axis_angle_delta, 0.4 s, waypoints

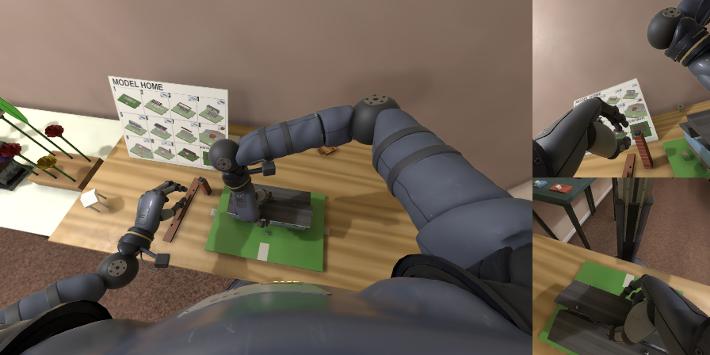R 335 -42 926, 19 -54 -82, -88 27 -39, 37, tips 16 12 124, 15 82 126, 6 45 63, -10 43 56, -22 42 51. L 398 202 952, 61 -42 -67, -74 0 -67, 15, tips 15 -32 125, 24 -62 126, 6 -62 126, -10 -40 66, -21 -39 59. Base. Camera 117 -8 1478, 51 -6 -86, -12 -99 0

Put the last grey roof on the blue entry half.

right position: 0.2 0.2 -1.4; rotation: 0.79 -0.33 0.52 0.2; gripper: 2.2; thumb: 0.1 1.8 -0.2; index: 0.1 -1.8 -0.2; middle: 0.0 0.0 0.0; ring: 0.0 0.0 0.0; little: 0.0 0.0 0.0
left position: 0.0 -0.1 -0.1; rotation: -0.05 -0.15 -0.99 0.3; gripper: 1.5; thumb: 0.0 0.0 0.0; middle: 0.0 -0.1 0.0; ring: 0.0 0.1 -0.1; little: -0.1 0.0 0.0
